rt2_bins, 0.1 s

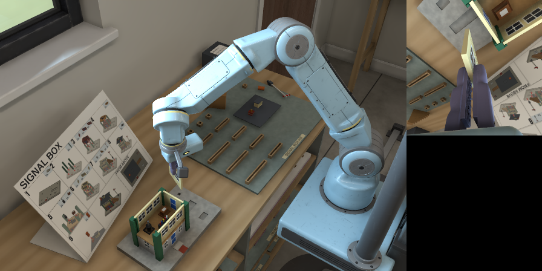R 445 350 214, 0 -1 -100, 42 91 -1, 4. Base. Camera -74 943 1062, 43 -60 -68, -82 -58 0

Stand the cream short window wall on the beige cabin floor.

0 126 146 132 128 127 141 255 128 128 128
